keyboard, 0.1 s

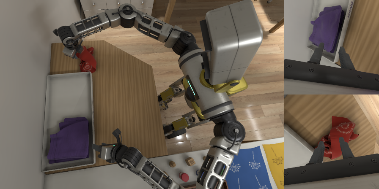R -307 782 505, -11 97 20, 36 -15 92, 40. L -135 759 2, -71 67 20, 70 71 10, 41. Base. Camera 1688, 8 94 32, 100 -8 0

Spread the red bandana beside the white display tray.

R> a3 f1 w9 k1 e3 j1
